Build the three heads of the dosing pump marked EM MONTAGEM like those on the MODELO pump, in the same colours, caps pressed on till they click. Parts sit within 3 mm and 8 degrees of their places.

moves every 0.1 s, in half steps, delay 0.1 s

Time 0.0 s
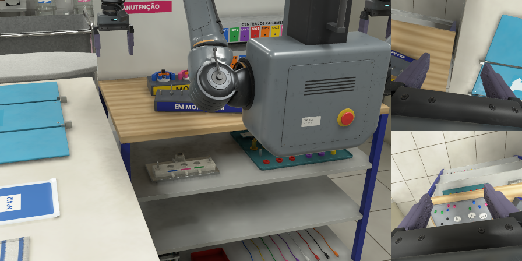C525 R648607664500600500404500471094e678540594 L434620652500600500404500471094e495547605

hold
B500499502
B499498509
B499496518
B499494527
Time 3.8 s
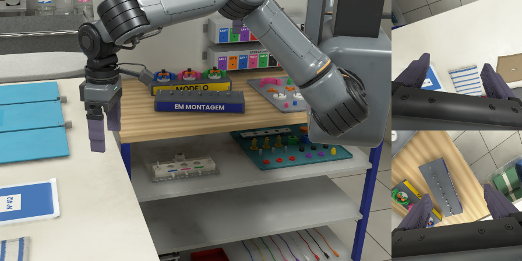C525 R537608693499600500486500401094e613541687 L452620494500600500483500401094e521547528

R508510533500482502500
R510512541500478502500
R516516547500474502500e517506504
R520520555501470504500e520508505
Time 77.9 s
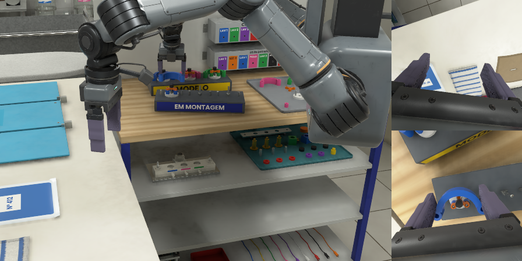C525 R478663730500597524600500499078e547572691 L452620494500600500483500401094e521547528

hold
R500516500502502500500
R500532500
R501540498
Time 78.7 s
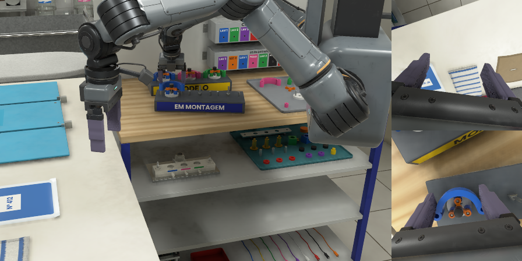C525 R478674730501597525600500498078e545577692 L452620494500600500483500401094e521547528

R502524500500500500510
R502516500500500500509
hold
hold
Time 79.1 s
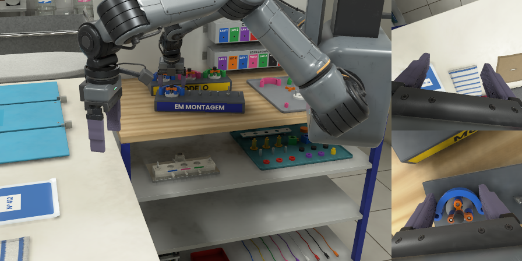C525 R478677730500597525600500498078e544579693 L452620494500600500483500401094e521547528

hold
hold
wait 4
R498500499
hold
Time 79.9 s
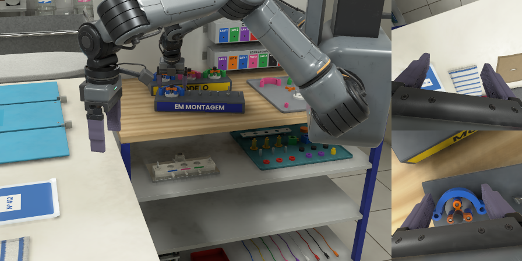C525 R478677730501597525600500498087e544579693 L452620494500600500483500401094e521547528

hold
hold
R500482500
R502462501
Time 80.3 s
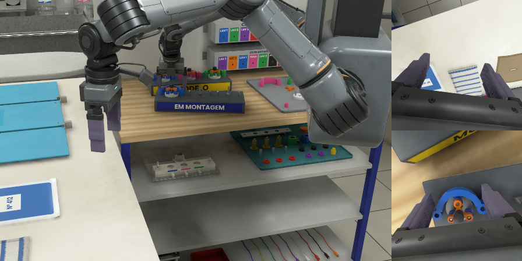C525 R478677730501597525600500498087e544579693 L452620494500600500483500401094e521547528

R511440503
R526432506498498499479
R561456511496498499500
R591488516496496499500
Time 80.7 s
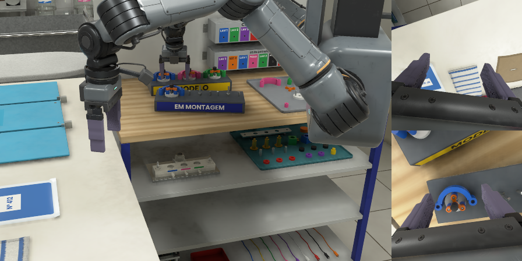C525 R484664731500597523600500499087e553570695 L452620494500600500483500401094e521547528

R608504518496496499500
R605506516494496500500
R603506517494496500500
R604504519494496500500
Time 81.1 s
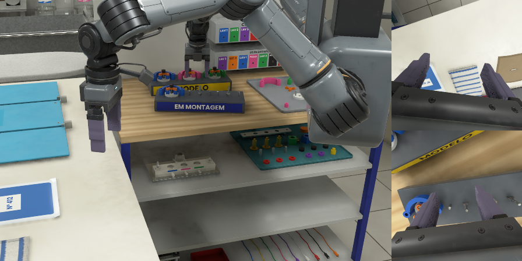C525 R508665735499598520600500502066e576568707 L452620494500600500483500401094e521547528

R606504518494496500500
R606506518493496498500
R603506517493496498500e602520519
R603504517494496500500e596504502
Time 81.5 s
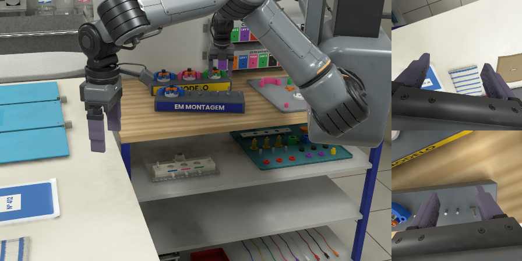C525 R531666739499599514600500506066e600572713 L452620494500600500483500401094e521547528

R603504517496496499500e590490489
R606506518496498499500e582482481
R606510518494498500500
R606514518493496498500
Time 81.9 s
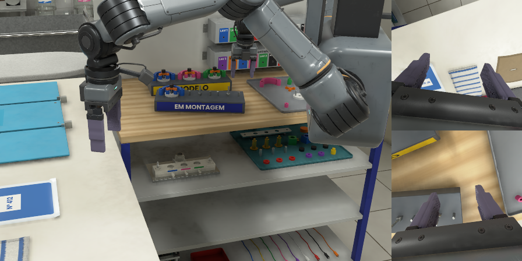C525 R554667742499599510600501508066e618569710 L452620494500600500483500401094e521547528

R605518516493496498500
R603522517496496499500
R604524519496496499500e549490475
R603526517494496500500e544498478
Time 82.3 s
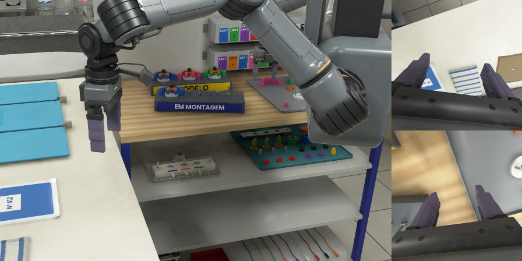C525 R577672746499600506599500512066e630565703 L452620494500600500483500401094e521547528

R601528517494496500500e536496480
R603528517495496497500e529494482
R601526517495498497500
R595526517496498499500
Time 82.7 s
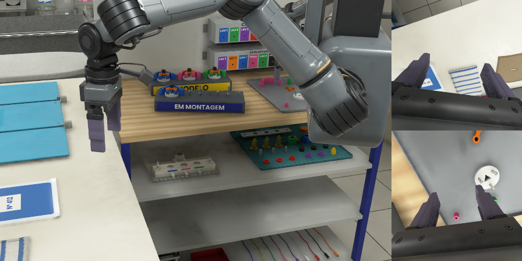C525 R600678750500600501599500515066e637564700 L452620494500600500483500401094e521547528

R574520514
R548512508
R523504502
R506500500500500500500
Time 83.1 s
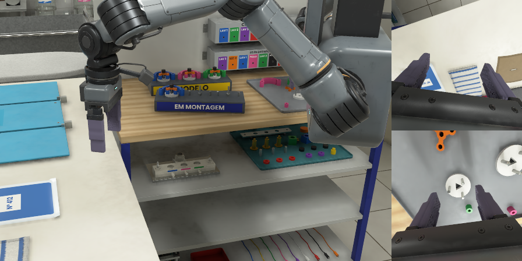C525 R611681752500600500599500515066e640564698 L452620494500600500483500401094e521547528

hold
hold
R498514500
R500528500
R500538500
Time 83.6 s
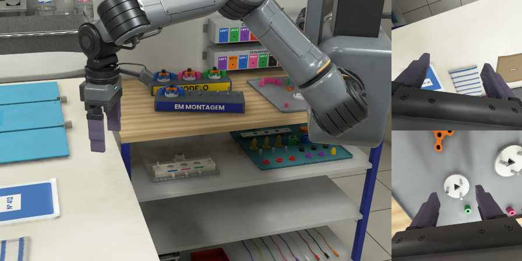C525 R611683752500600500599500515066e639566699 L452620494500600500483500401094e521547528

R500540500
R498534500
R500524500
hold
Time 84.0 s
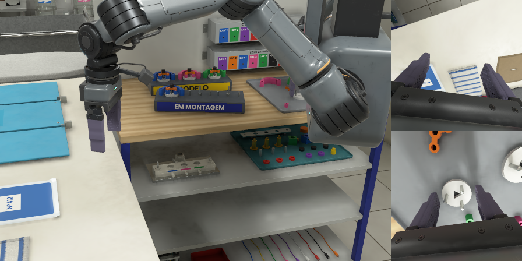C525 R611691752500600500599500515066e638570702 L452620494500600500483500401094e521547528

R500502500
R500500500500500500483
hold
hold
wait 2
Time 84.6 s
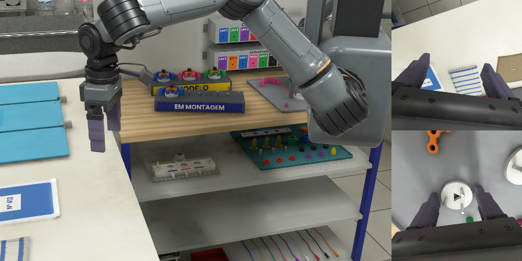C525 R611692752500600500599500515061e638570703 L452620494500600500483500401094e521547528

hold
hold
R500500500500500500495
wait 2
R500484500
R498464500
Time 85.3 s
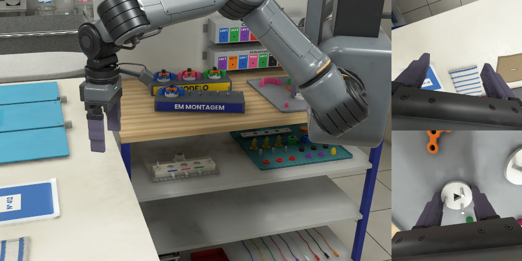C525 R611691752500600500599500515053e638569702 L452620494500600500483500401094e521547528

R485440498500498500500
R467428492500496500500
R440442482500492500500
R415464474498488499500
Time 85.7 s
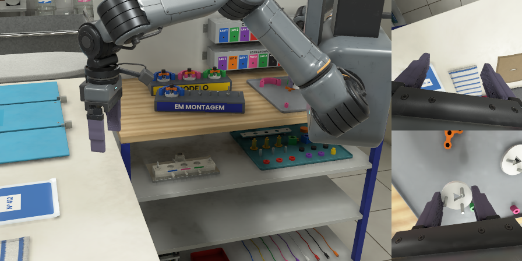C525 R604677750500600501598500519053e638562698 L452620494500600500483500401094e521547528

R404474473498486499500
R402476473500486500500e475506517
R404476473500486502500
R404478471500486500500
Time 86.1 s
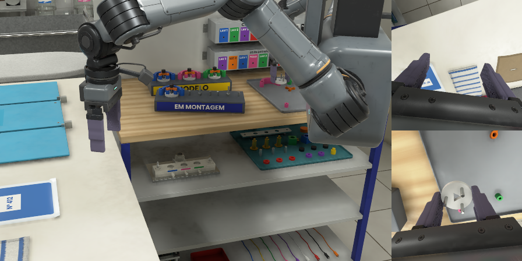C525 R583672744500600500596500529053e632563701 L452620494500600500483500401094e521548528

R402478472500486500500
R400480474498486500500
R402484473498486500500
R402490472500486500500
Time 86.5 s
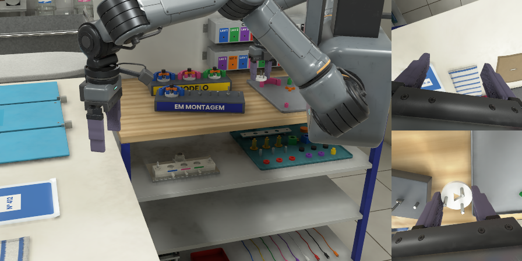C525 R564668738500600500593500538053e624564705 L452620494500600500483500401094e521547528

R400494472500486500500
R400496472500486502500
R400498474500486502500e423512516
R400498474500486500500
